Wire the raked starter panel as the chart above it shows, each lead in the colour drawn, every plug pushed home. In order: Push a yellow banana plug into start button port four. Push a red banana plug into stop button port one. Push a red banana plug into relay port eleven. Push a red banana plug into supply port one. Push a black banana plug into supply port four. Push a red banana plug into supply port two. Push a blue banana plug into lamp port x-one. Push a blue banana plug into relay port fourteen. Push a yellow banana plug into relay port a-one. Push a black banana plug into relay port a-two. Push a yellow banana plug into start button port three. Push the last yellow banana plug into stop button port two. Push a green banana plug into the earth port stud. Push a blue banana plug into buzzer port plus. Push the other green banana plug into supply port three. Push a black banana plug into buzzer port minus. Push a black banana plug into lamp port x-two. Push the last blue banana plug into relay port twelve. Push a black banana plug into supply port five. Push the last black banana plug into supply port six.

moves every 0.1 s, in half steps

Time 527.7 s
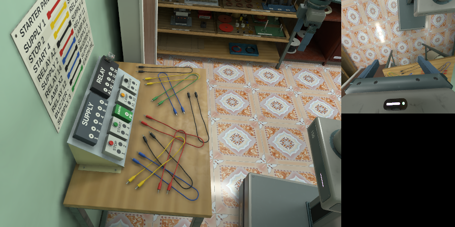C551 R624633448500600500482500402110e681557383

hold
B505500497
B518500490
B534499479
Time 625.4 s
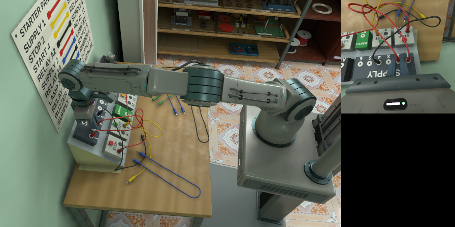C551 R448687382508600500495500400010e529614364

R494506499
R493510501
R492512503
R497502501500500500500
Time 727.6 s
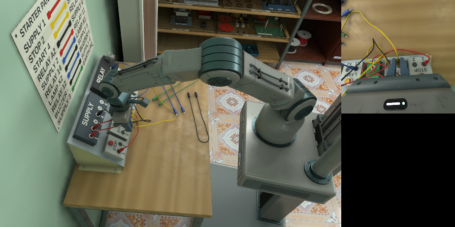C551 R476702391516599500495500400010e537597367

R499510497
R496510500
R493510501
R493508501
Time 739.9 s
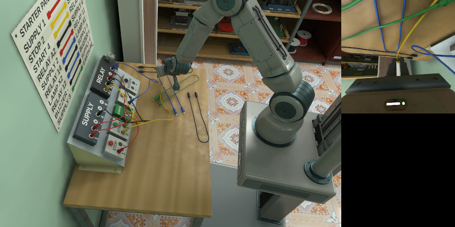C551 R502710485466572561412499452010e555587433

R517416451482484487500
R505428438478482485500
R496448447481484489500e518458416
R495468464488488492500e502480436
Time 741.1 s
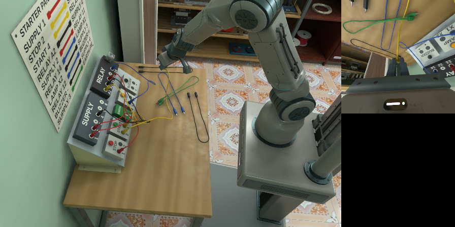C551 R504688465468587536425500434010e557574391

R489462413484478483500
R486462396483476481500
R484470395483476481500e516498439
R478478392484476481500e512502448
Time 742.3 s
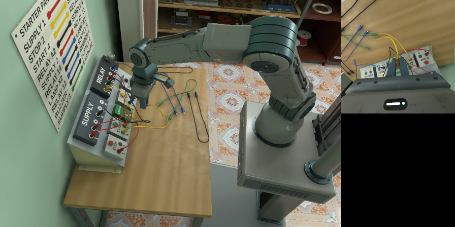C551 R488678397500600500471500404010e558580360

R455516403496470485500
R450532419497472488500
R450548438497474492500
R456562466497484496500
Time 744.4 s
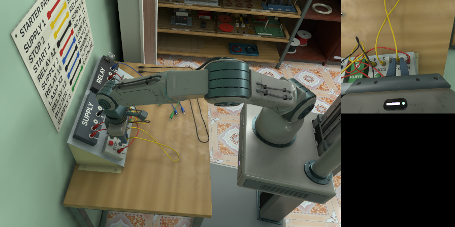C551 R473702378510599499495499400010e540601354

R493508501
R493508501
R493508501
R491510500
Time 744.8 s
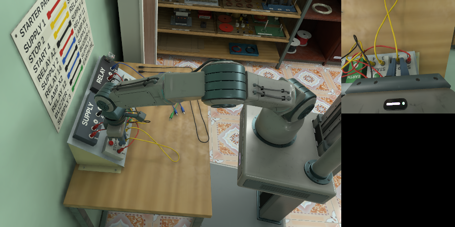C551 R472704378510599499495499400010e539603354

R491510500
R491510500
R491512500
R500500500
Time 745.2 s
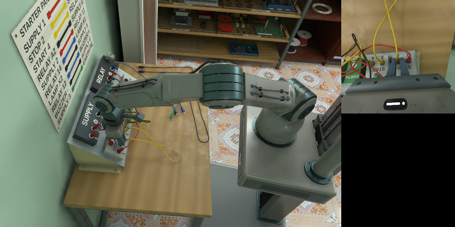C551 R471705378511599499495499400010e537605355

hold
hold
hold
hold
hold
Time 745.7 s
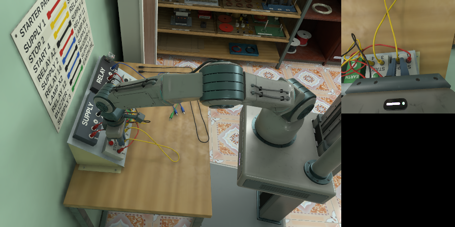C551 R471705378510599499495499400010e538604355

R500500500
R496502500
R493506501
R490510502
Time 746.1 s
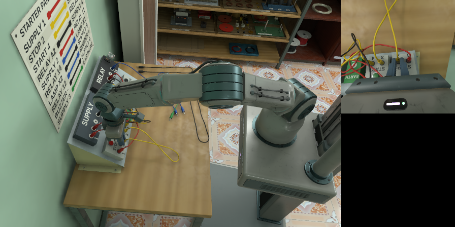C551 R471705378511599499495499400010e537604355

R488514501
R484518501
R487518500501500503500
R486518502
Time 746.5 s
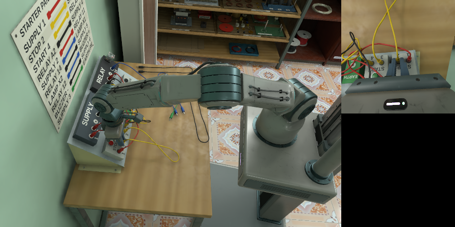C551 R470706378511599499495499400010e536606355

hold
hold
hold
R493506501501500503500
R498500499500500500511
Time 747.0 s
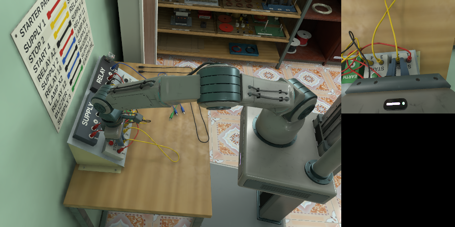C551 R470707378512599499495499400010e536606355

R500498500
hold
hold
R500494500
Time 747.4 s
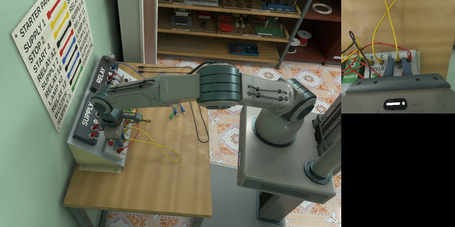C551 R470706378512599499495499400021e536605355

R502472501
R504444500502500501500
R509418500
R512402499e535454501
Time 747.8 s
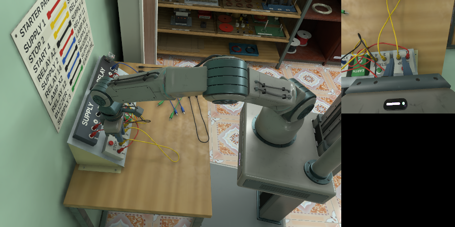C551 R471695378511599500495500400021e541599356

R515396505500494500500e539450503
R524404516501484503500e544444510
R541438540499466511500e556432522
R556474564498452519500
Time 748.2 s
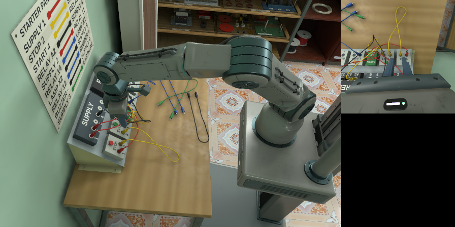C551 R476676382507600501508500400021e551587358

R566492576495448524500
R567498578492450525500
R568504577490454526500
R567508574487456527500
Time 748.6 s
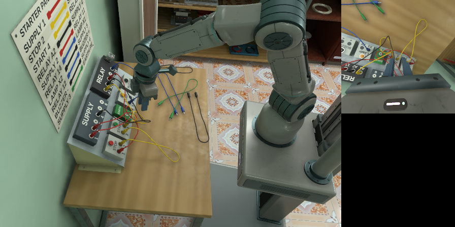C551 R490676399488599494544500410021e566570374

R566516571484458528500e546462589
R565528569482460529500e525480583
R561546562479460525500
R557558556477460525500
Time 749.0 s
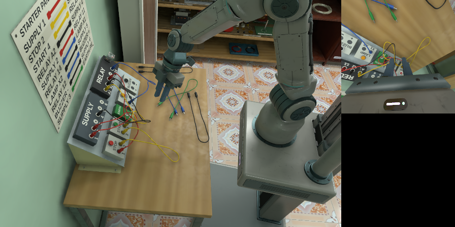C551 R504682413473593474568500427021e571566392

R550570548475462524500
R545578544474464521500
R538584536473466518500
R533588529474470517500e420586597
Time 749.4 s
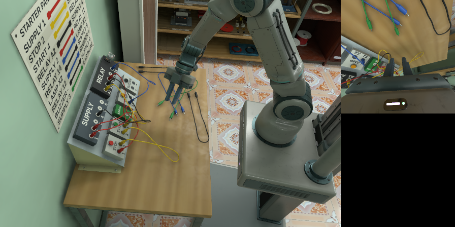C551 R514698423469580449585499448021e557576412

R524584518480476515500e433586581
R516574512485484508500
R510556507491490505500
R505540503
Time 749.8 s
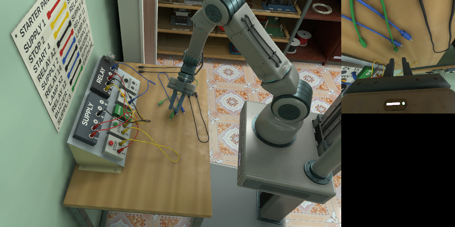C551 R517714426471571435591500459021e545593427

R502522501
hold
hold
hold
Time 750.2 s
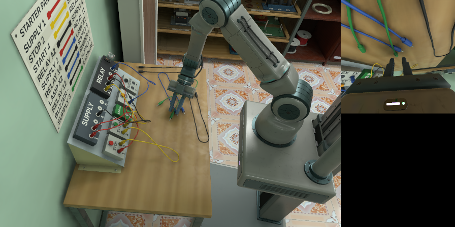C551 R518717426471571435591500460021e544595428

R498500499504498497500
R494504499512496494500
R491506500517496493500
R493506501520496492500
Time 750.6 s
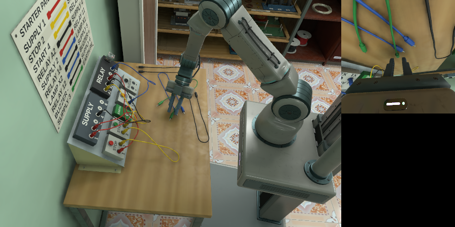C551 R516718426476577441592500462021e543593424

R495506502517496493500
R495508502512498494500
R497510501
R500510500
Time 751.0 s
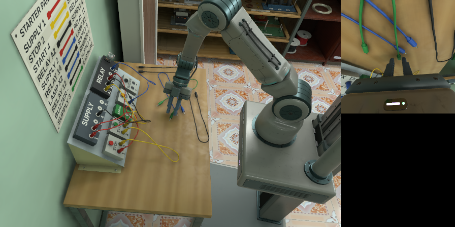C551 R516719426479582447593500463021e542592420

R502512501
R500512500
R500512500
R500510500
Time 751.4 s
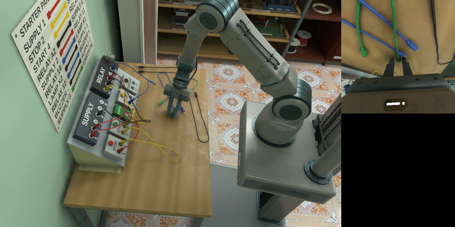C551 R516722426479582446593500463021e541594421

R500512500
R500512500
R500500500
hold
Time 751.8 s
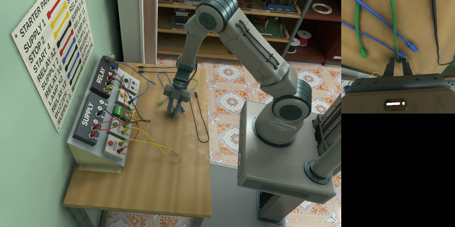C551 R515723426479582446593500463021e541595422

hold
hold
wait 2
R500500500500500500479
hold
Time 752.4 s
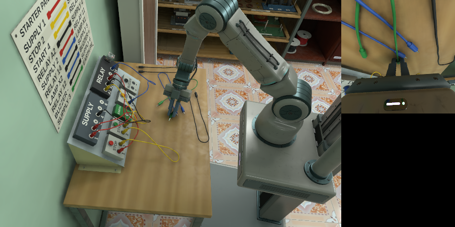C551 R516723426479582446593500463011e541595422

hold
hold
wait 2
R502474501
R501444503502502501500
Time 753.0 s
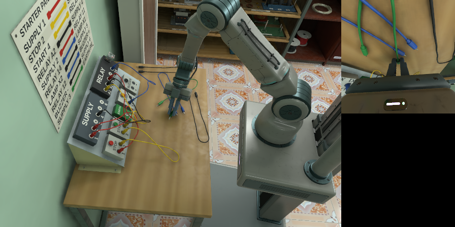C551 R516721426479582446593500463010e542593421

R496420503510512498500
R492410503520524492500
R486414502526536483500
R479428501529544481500e553440403
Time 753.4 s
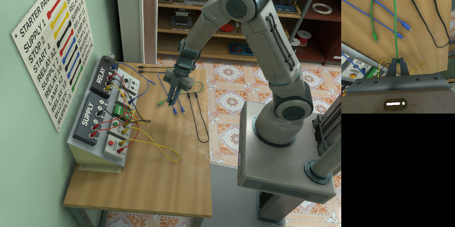C551 R514701427477591465583500445010e554577408

R473444500529548476500
R470456499528550474500
R469470496524552474500
R469482494520554472500
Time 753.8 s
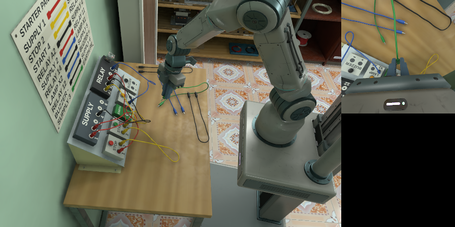C551 R507692426487599490557500418010e559572388

R469492494516556472500e457542413
R469500492513556473500
R471506491509558476500
R471514491506558478500
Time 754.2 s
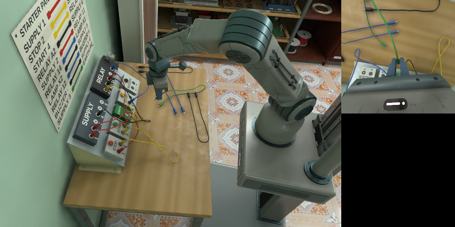C551 R502692425503600501524500403010e549583372

R460532492501550485500
R444548493500538491500e435576491
R430556493500520496500e438576499
R423552490e448568506
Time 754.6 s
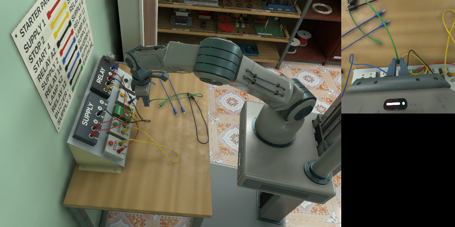C551 R488703423513599500496500400010e536598369

R428524479
R443496466499500502500
R462482464
R477486469
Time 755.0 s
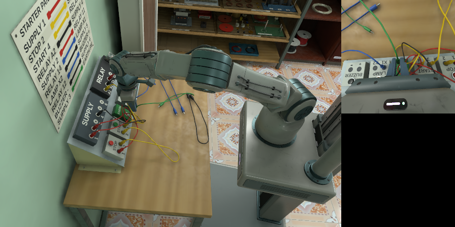C551 R477703416512599500496500400010e532605368

R489492481
hold
hold
hold
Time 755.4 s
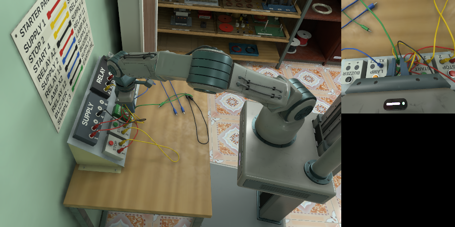C551 R477702414512599500496500400010e532604367

hold
hold
hold
hold
R511510514
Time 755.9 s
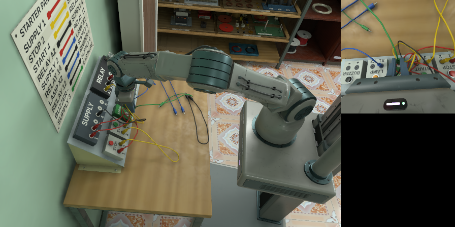C551 R477702415512599500496500400010e532604367

R525520527
R537530538e494502513
R540534541e493504514
R530530534e491508514
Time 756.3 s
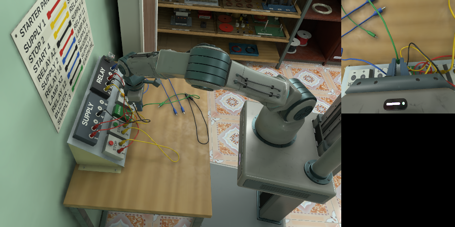C551 R484709423512599499496500400010e531605370

R518522522e493508510
R508512511e495506506
Re498502504
hold
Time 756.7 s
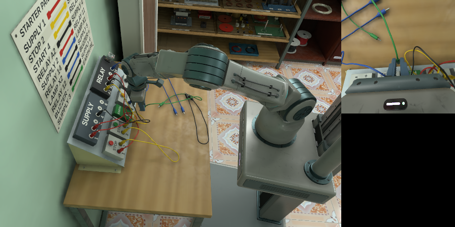C551 R486711425512599499496500400010e530606371

hold
hold
R486488491
R474478481
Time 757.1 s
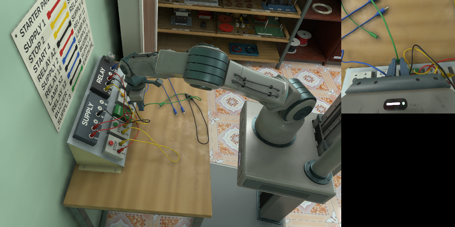C551 R484709423512599499496500400010e531606371

R468474474
R468474474
R472478471
R477484469
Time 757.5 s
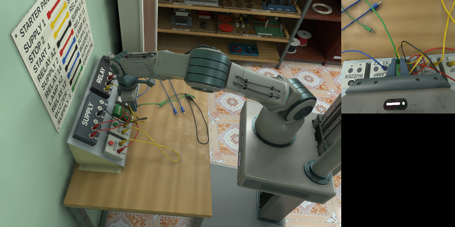C551 R477704417512599500496500400010e531605369

R485490475
R492494485
R497498492
hold
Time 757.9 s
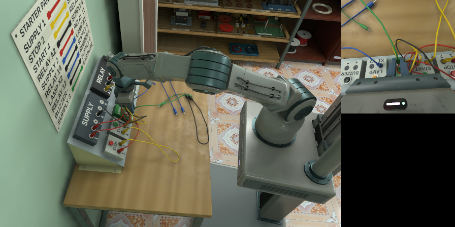C551 R476703414512599500496500400010e532605367

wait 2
R499500502
R497502501
R496504500
R495506502
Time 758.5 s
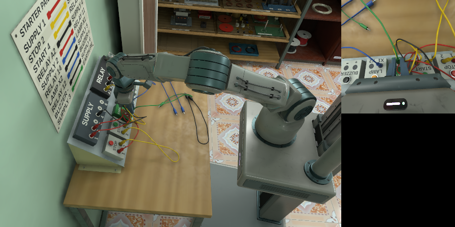C551 R476704414512599500496500400010e531606368

R493508501
R493508501
R493508501
R493512501
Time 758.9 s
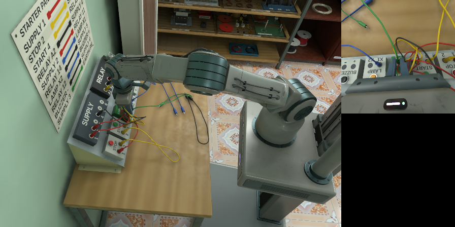C551 R474705414512599500496500400010e530607368

R493512501
R491514500
R491514500
R500500500
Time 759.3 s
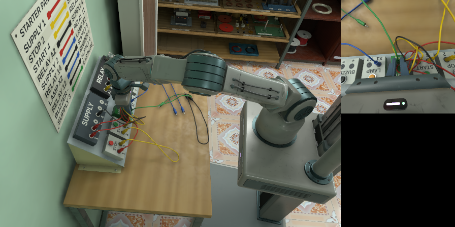C551 R473706414513599499496500400010e529609369

R502500501
hold
hold
hold
